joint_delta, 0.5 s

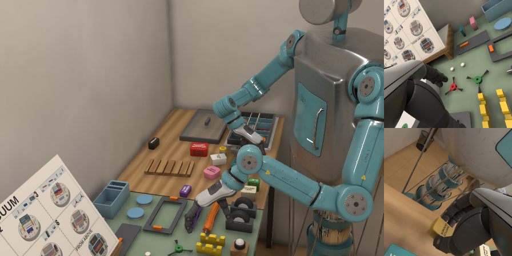R joints 26 42 -45 117 81 -96 -84, 259 -166 852, 0 0 -100, -76 65 0, 25, tips 16 27 124, 23 67 125, 7 66 126. L joints 27 25 -19 107 17 -84 25, 524 239 906, 0 0 -100, -100 0 0, 96, tips 15 12 123, 21 -106 124, 4 -106 125. Torso joints 344. Base. Camera 758 1203 1668, -18 -89 -43, -98 21 -3

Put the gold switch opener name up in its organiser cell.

R236783717558631764516485t501510498i499495499m500494498 B500500500
